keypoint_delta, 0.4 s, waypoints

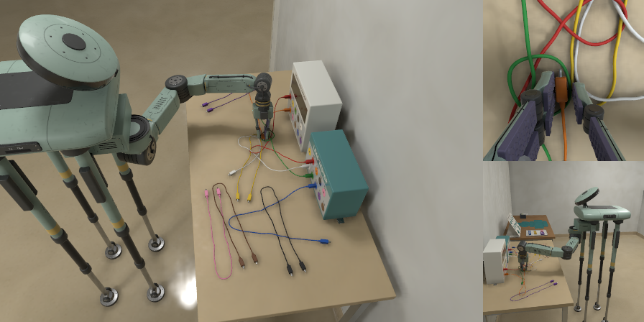R 97 1152 1119, 2 97 -24, -100 0 -9, 20. Base. Camera 1175, 0 77 64, 100 0 0

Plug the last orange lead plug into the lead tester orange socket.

R499500509501500501501500499 B500500500
